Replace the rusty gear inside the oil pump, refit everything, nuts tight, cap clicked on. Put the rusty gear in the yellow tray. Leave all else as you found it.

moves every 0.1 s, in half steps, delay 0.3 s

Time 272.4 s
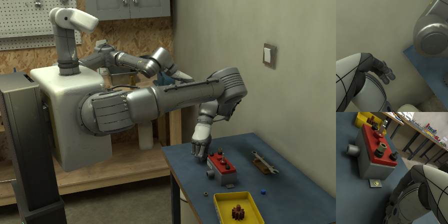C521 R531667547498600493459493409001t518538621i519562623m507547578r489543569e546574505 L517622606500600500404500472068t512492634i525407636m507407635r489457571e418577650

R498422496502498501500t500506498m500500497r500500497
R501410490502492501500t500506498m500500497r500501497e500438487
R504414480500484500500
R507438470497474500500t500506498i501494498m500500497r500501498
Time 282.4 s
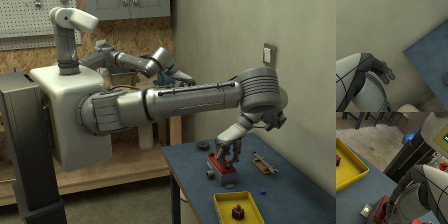C521 R548648505493600497404493474001t518538622i519562623m507549568r489546560e555560446 L517622605500600500404500472068t512492634i525407636m507407635r489457571e418577650

Rt500505498i501495498
Rt500502499i500498499
Rt500499500i500501500
hold
Rt500499500i500501500
Rt500499500
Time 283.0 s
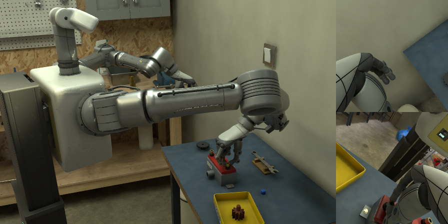C521 R548648505493600498404493474004t517537622i519564624m507549568r489546560e555561445 L517622606500600500404500472068t512492634i525407636m507407635r489457571e418577650

Rt500497500i500503500
R497486500501502498500t499496500i499504500
R497470500t499497500m500499503r500499502
R498448499m500498507r500499506
R497436497i500501500m500498508r500498508
R498442499m500500507r500498507e493470499
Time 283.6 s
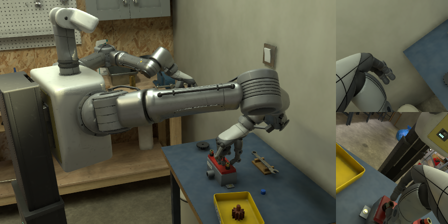C521 R549645506494600498403493475009t517533622i518568624m507548568r489546561e555559444 L517622605500600500404500472068t512492634i525407636m507407635r489457571e418577650

R498460499m500500505r500499505
R498478499
Rm500500502
Rr500500501
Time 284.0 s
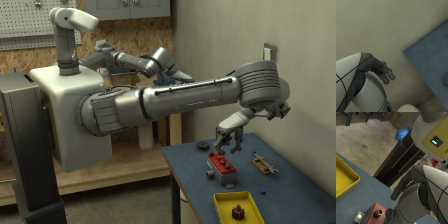C521 R549634505494600499403494475009t517532622i518569624m507547578r489543570e553553442 L517622605500600500404500472068t512492634i525407636m507407635r489457571e418577650

Rm500501501
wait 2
Rt500499501i500502502
Rt498492507i498511508
Rt495478512i497526512
